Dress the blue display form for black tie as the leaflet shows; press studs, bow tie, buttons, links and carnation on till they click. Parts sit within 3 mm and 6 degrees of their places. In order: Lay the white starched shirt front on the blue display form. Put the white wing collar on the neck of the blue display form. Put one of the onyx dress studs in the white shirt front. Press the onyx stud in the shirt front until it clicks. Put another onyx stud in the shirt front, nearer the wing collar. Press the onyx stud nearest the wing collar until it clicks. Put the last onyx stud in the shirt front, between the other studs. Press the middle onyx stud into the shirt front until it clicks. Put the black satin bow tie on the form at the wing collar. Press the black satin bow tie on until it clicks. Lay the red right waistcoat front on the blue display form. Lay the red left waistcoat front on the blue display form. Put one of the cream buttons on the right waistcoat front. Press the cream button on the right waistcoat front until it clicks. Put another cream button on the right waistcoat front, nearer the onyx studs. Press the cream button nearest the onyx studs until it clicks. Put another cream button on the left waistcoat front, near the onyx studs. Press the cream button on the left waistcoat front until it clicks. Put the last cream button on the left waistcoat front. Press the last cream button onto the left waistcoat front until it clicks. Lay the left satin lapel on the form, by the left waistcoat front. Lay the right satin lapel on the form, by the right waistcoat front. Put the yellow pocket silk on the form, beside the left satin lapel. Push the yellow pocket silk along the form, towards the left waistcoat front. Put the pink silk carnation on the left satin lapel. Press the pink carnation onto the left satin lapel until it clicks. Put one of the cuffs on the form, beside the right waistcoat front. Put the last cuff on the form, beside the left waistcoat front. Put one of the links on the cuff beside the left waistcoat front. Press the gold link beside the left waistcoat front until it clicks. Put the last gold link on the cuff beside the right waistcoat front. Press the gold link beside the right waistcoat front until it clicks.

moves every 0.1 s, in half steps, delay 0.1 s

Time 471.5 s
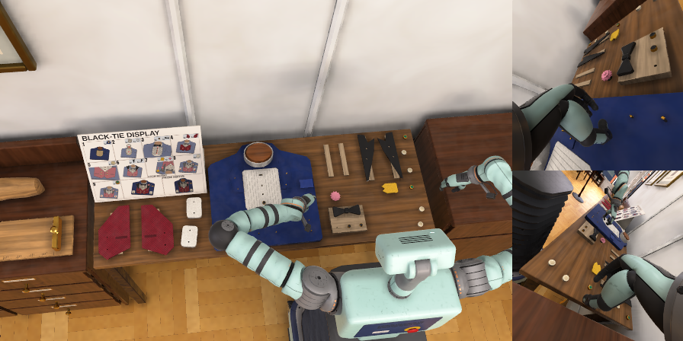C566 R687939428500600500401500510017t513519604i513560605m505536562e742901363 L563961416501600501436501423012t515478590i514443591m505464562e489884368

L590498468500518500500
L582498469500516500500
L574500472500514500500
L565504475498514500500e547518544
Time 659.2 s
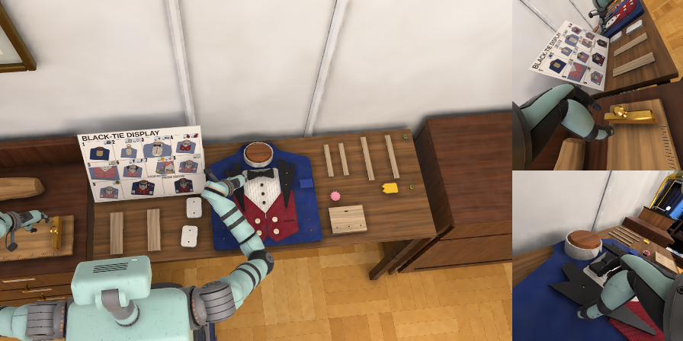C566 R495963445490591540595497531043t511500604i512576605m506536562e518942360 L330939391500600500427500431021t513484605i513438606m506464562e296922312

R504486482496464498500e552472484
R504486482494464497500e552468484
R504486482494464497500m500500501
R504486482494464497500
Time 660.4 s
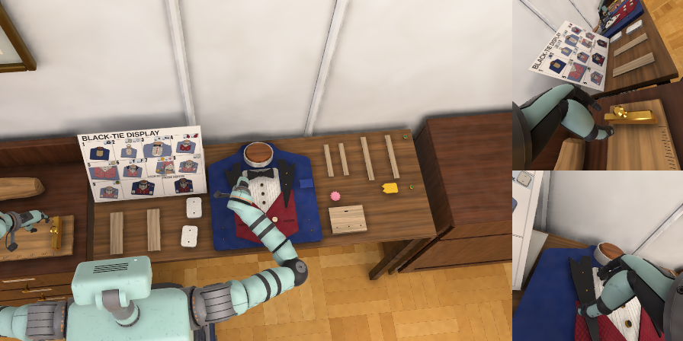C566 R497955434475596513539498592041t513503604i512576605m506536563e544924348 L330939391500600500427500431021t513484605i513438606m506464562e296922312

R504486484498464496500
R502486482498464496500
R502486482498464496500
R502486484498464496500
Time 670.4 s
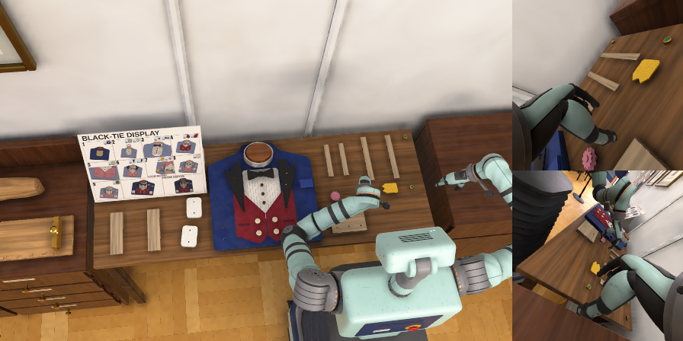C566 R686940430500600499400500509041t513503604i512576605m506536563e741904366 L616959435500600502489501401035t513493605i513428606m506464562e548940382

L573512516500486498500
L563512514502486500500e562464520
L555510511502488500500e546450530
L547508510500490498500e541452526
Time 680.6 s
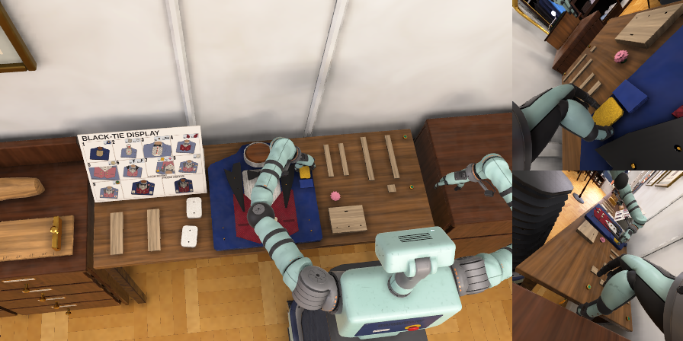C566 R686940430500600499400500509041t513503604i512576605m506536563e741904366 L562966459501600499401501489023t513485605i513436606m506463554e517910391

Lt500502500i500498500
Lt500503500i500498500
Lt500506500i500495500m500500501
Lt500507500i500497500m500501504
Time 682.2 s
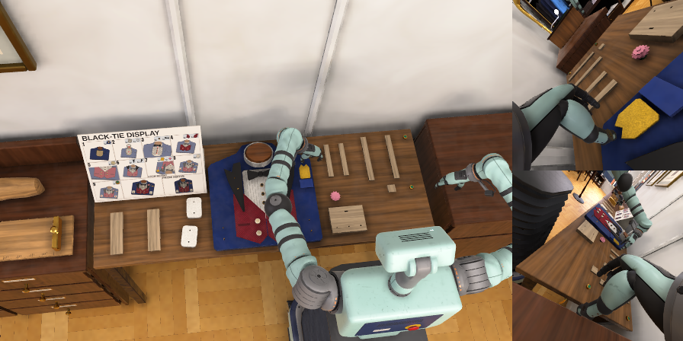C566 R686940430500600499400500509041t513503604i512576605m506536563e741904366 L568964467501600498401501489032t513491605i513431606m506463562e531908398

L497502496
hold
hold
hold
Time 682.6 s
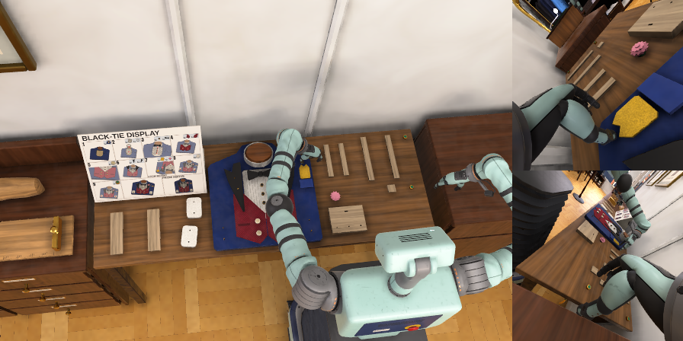C566 R686940430500600499400500509041t513503604i512576605m506536563e741904366 L568966467501600499401501489032t513491605i513431606m506463563e532909398

hold
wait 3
L502496488
L503496480
L501496476
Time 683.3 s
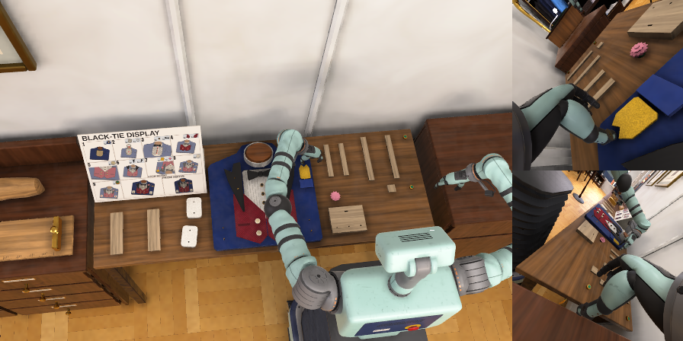C566 R686940430500600499400500509041t513503604i512576605m506536563e741904366 L568966466501600499401501489032t512491605i513431606m506463563e531909397

L500496472
L502498472e471498488
L501498474
L501496476
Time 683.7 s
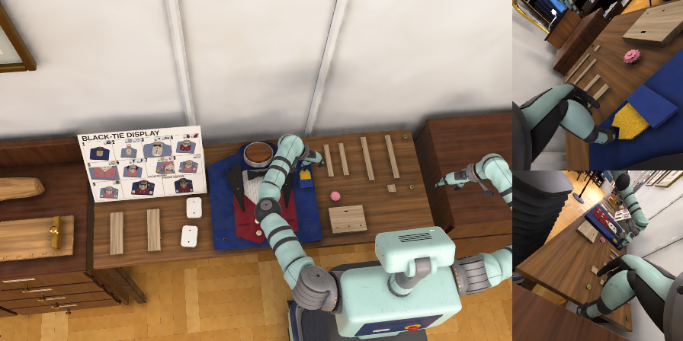C566 R686940430500600499400500509041t513503604i512576605m506536563e741904366 L569966461501600499401501489032t512491605i513431606m506463563e523910394

L501496480
L498498484
L498498488
hold
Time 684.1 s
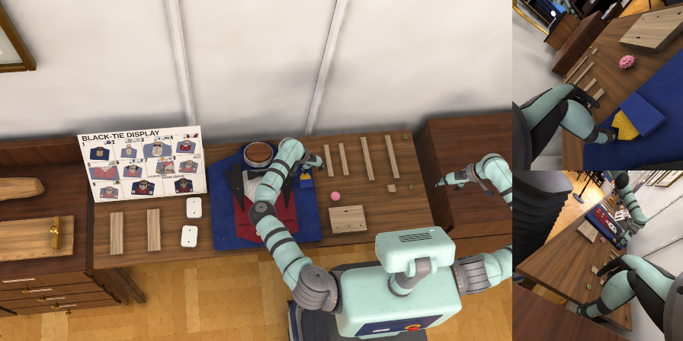C566 R686940430500600499400500509041t513503604i512576605m506536563e741904366 L569966458501600499401501488032t512491605i513431606m506463563e518910392

Lt502500500
hold
Lt503500500
hold
Lt504499500
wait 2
L500486500t502498500i500501500
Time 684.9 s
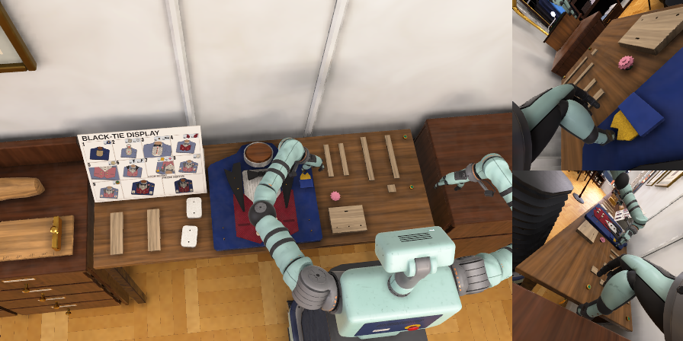C566 R686940430500600499400500509041t513503604i512576605m506536563e741904366 L569966457501600499401501489032t511491604i513431606m506463563e518910391

L502474500t502494500i501505500m500500498
L512474485500496498500t501492500i501507500m500500497
L524480469500490498500t500492499i500507499
L536486452500486500500t500502500i500498500m500500501
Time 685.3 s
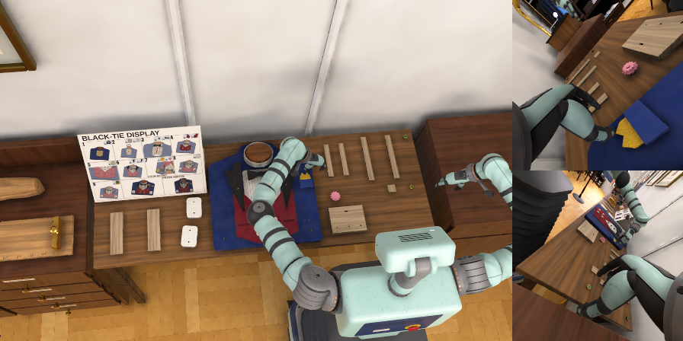C566 R686940430500600499400500509041t513503604i512576605m506536563e741904366 L571962457502600499401501488025t513487604i513435606m506463561e516908391

L544490443500486498500
L544492443500486498500i500495500
L541496447500486498500
L538500453500488498500
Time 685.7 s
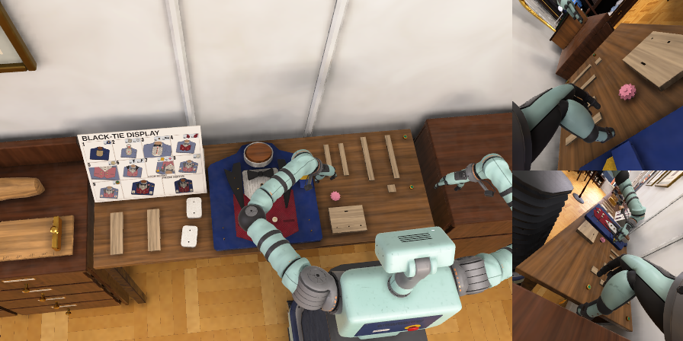C566 R686940430500600499400500509041t513503604i512576605m506536563e741904366 L581960444502600500403502475027t513488604i513433605m506463562e510906387

L534502456500490498500e492492497
L529504463500490498500
L524504469500492498500
L517504474500494498500
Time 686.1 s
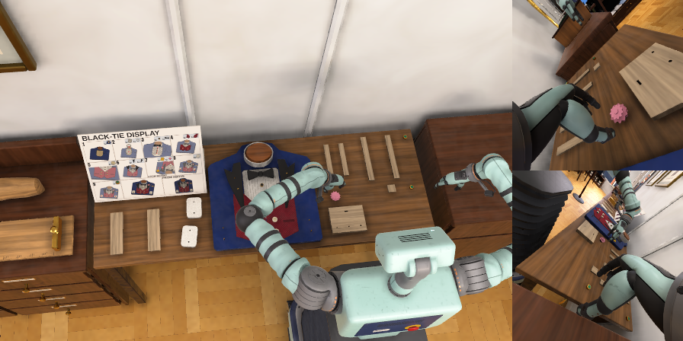C566 R686940430500600499400500509041t513503604i512576605m506536563e741904366 L588962436503600501406503467028t513488604i513432605m506463562e508905386

L513502481500496500500
L506500489500498500500
L503498494
L501498496
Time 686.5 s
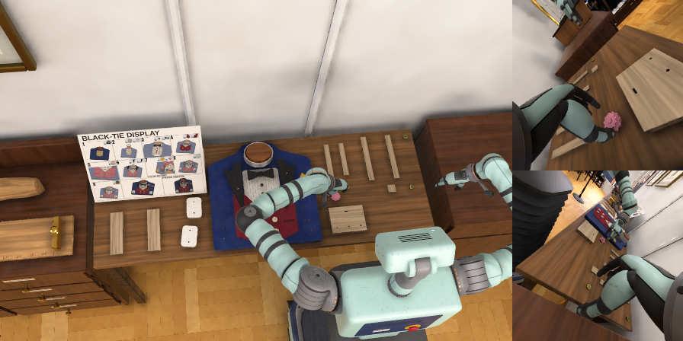C566 R686940430500600499400500509041t513503604i512576605m506536563e741904366 L591963433503600501406503465028t513488604i513432605m506463562e508905386

hold
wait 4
L498498500
hold
hold
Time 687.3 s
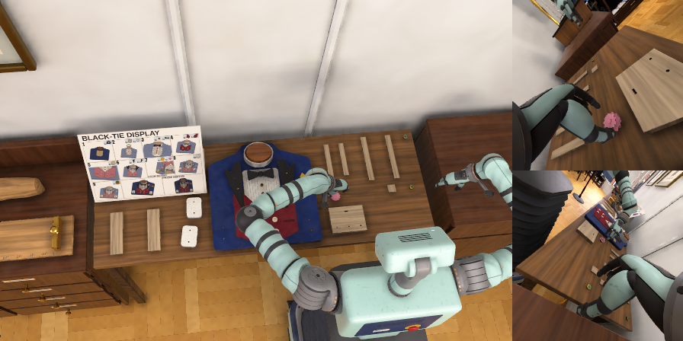C566 R686940430500600499400500509041t513503604i512576605m506536563e741904366 L591963433503600501406503465028t513488604i513432605m506463562e508905386

hold
L498508498500498500500
L496520497
L496522497
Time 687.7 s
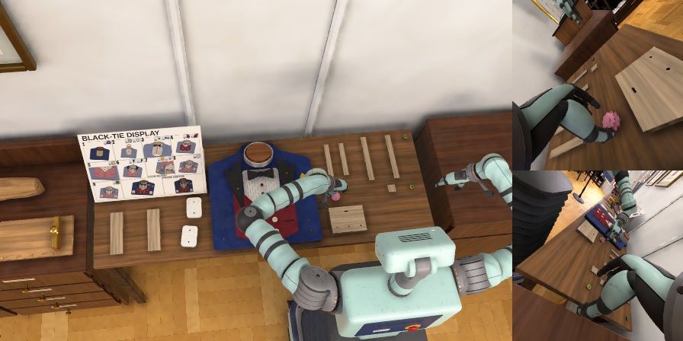C566 R686940430500600499400500509041t513503604i512576605m506536563e741904366 L591964433503600501407503464028t513488604i513432605m506463562e508906386

L498520498
L498516498
L498510498
L498504498
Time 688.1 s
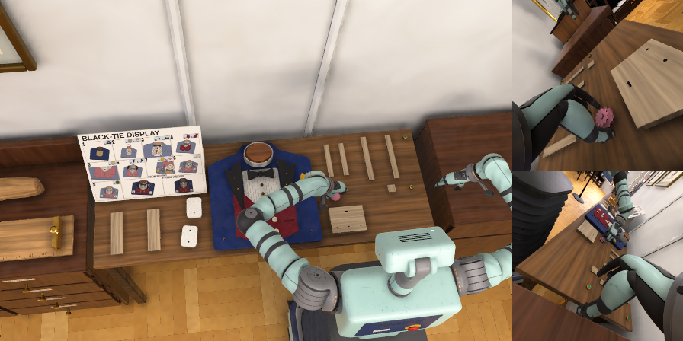C566 R686940430500600499400500509041t513503604i512576605m506536563e741904366 L591969433503600501407503464028t513488604i513432605m506463562e508909385

hold
L500498498
hold
hold
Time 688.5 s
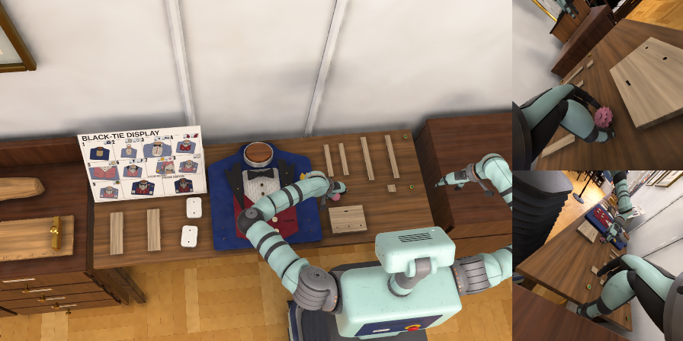C566 R686940430500600499400500509041t513503604i512576605m506536563e741904366 L591970433503600501407503464028t513488604i513432605m506463562e509910385

hold
Lt500494500i500505500
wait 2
Lt500496500i500505500
Lt500496500i500505500
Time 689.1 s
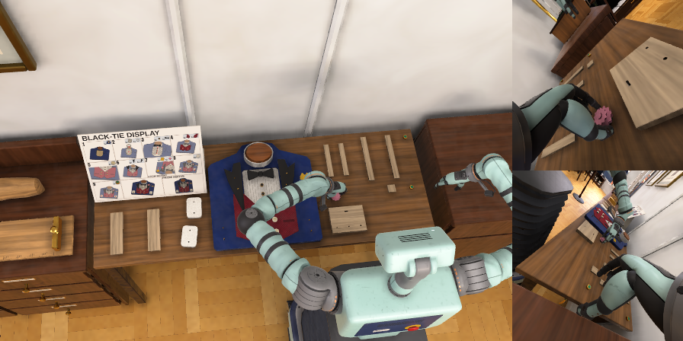C566 R686940430500600499400500509041t513503604i512576605m506536563e741904366 L591970433503600501407503464021t513483604i513437605m506463562e509910385

hold
Lt500498500i500502500
Lt500495499i500505499m500500498
Lm500500497
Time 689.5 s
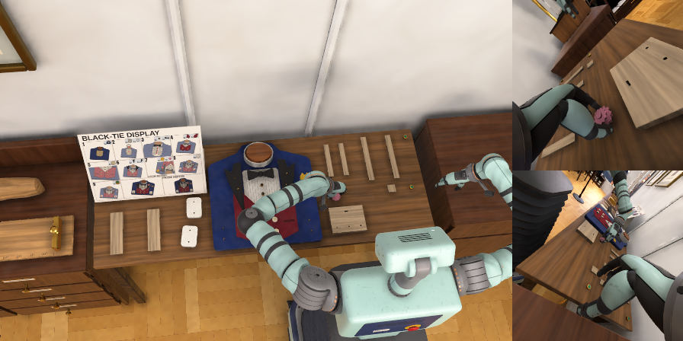C566 R686940430500600499400500509041t513503604i512576605m506536563e741904366 L591970433503600501407503464019t513482605i513439606m506463562e509910385

Lt500494499i501506499
L498492498i501506499m500500497
L498482498
L499472504500498500500m500500497
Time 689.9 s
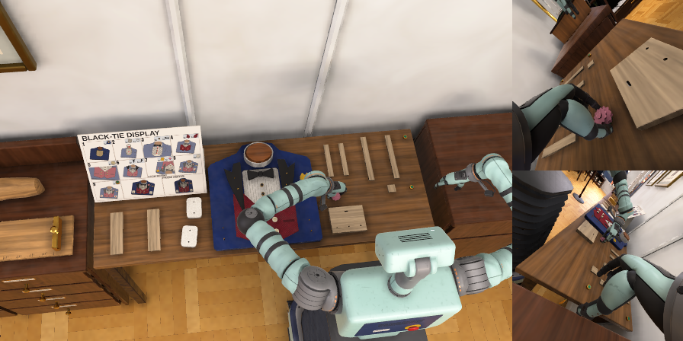C566 R686940430500600499400500509041t513503604i512576605m506536563e741904366 L591969433503600501407503464018t513482604i513440605m506463558e509909385

L502466518500494500500
L502466531500490500500
L503468537500490500500
L504470535502490500500
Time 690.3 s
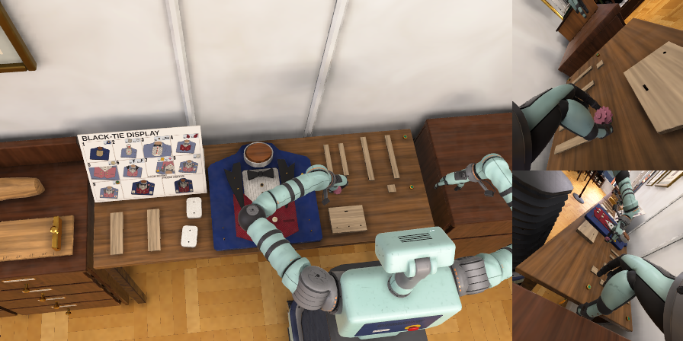C566 R686940430500600499400500509041t513503604i512576605m506536563e741904366 L591963437503600501408503460018t513482605i513440605m506463556e510906387

L502474531502490500500
L501478524500492500500
L501482520500494500500
L500486512502496500500
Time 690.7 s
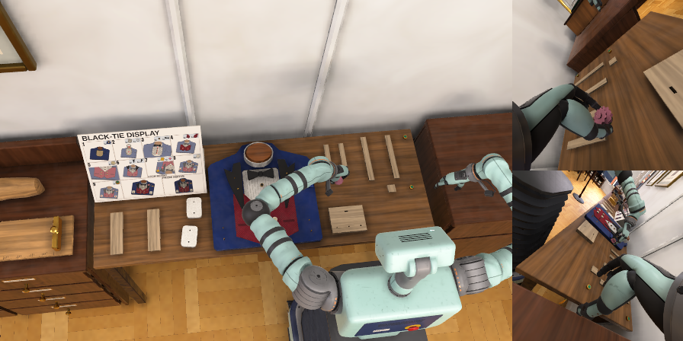C566 R686940430500600499400500509041t513503604i512576605m506536563e741904366 L592957445502600501411503454018t513482605i513440605m506463556e513903390

hold
hold
L498498498
hold
B500503500
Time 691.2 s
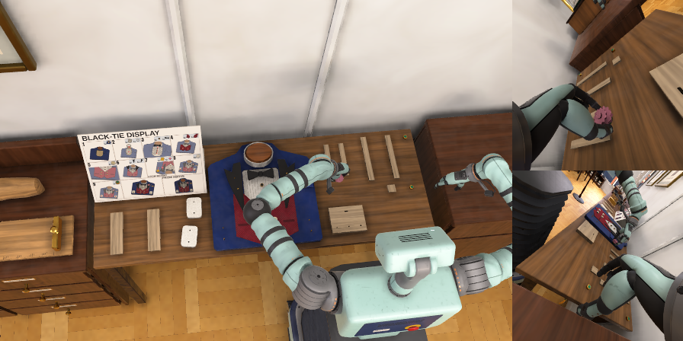C566 R686940430500600499400500509041t513503604i512576605m506536563e741904366 L592957446502600502412503452018t513482605i513440605m506463556e513902391

B500513500
B500527499
B499541498
B499551499
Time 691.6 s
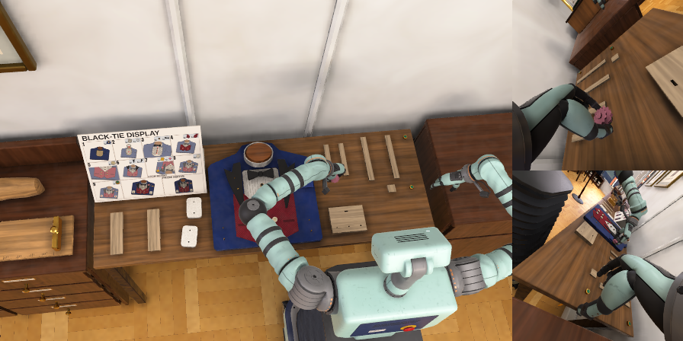C566 R680940429499600499400499509041t513503604i512576605m506536563e735904365 L586957446502600502412502453018t513482605i513440605m506463556e507902390

B499557499
B499559498
B499557498
B499551499
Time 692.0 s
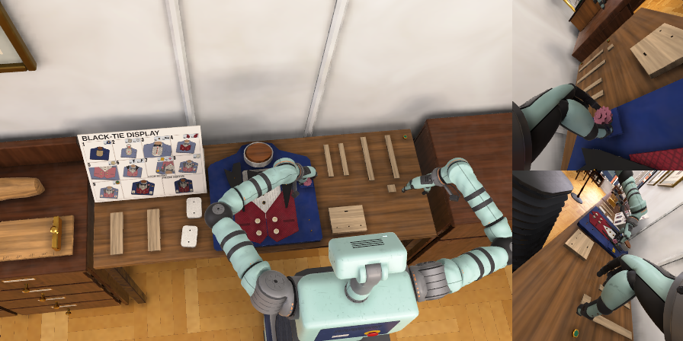C566 R656939426500600499400500510040t513503604i512576605m506536563e711904362 L562957443503600502412503453018t513482605i513440605m506463556e484902388

B499541499
B500529499
B500516500
hold
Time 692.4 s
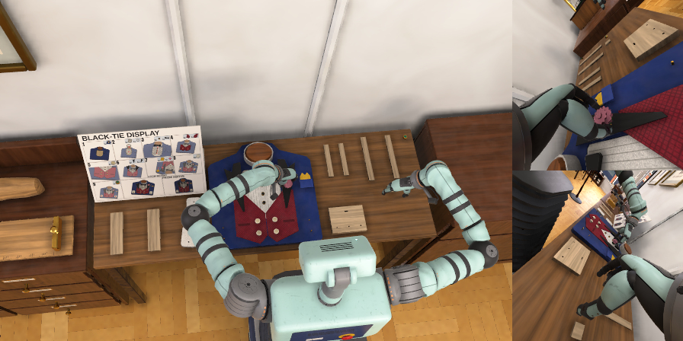C566 R637939423501600499401501510040t513503604i512576605m506536563e693904359 L544957440503600502412503453018t513482605i513440605m506463556e466902386

hold
hold
hold
hold
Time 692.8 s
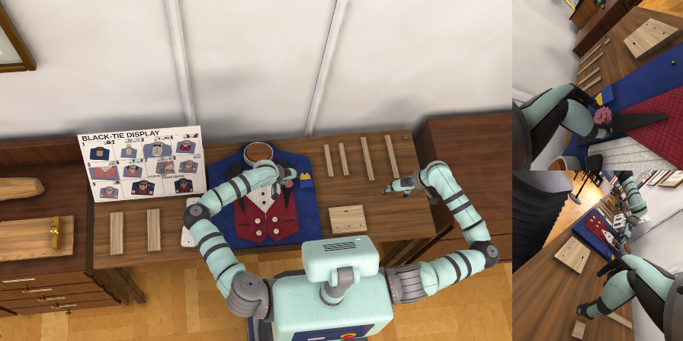C566 R638940423500600499401500510041t513503604i512576605m506536563e692904359 L545957440502600502412503453018t513482605i513440605m506463556e465902386

hold
hold
hold
hold
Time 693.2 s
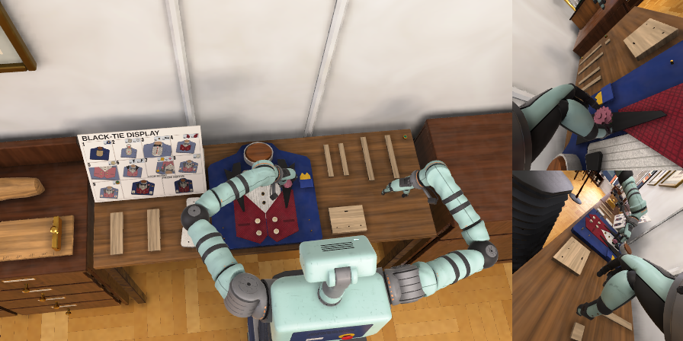C566 R637940423500600499401500510041t513503604i512576605m506536563e692904359 L544957440502600502412503453018t513482605i513440605m506463556e465902386

L500496500
L497498508500496500500
L498498520500494500500
L500498530500490500500
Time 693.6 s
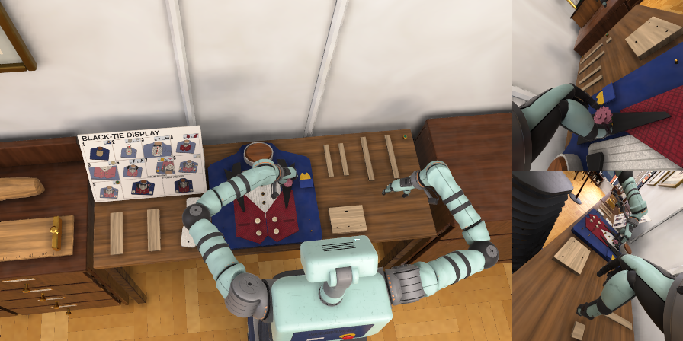C566 R638940423500600499401500510041t513503604i512576605m506536563e692904359 L544957441502600502412503452018t513482605i513440605m506463556e465902386

L501498538500488500500
L499498538502488500500
L500496534502490500500
L499496526502492498500
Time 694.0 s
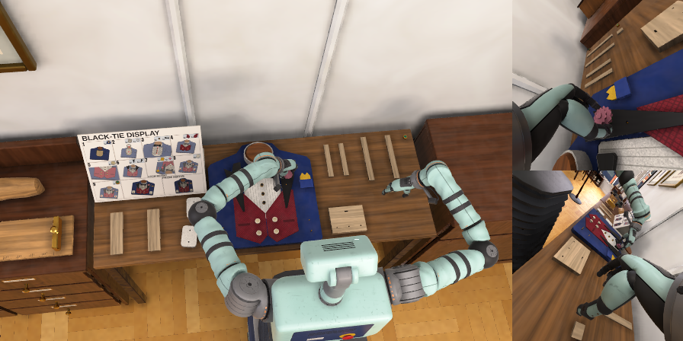C566 R638940423500600499401500510041t513503604i512576605m506536563e692904359 L544957451502600502417502445018t513482605i513440605m506463556e470902389

L498496518502494498500
L499498510500496500500
hold
L498496500
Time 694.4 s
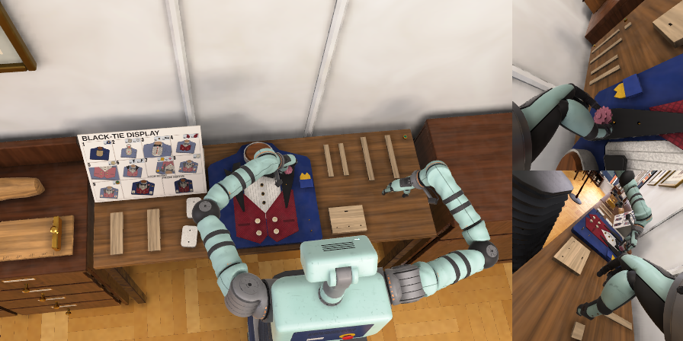C566 R637940423500600499401500510041t513503604i512576605m506536563e692904359 L545957455502600502419503442018t513482605i513440605m506463556e473903390

hold
hold
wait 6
L498506496500500498500
L497514496499498494500
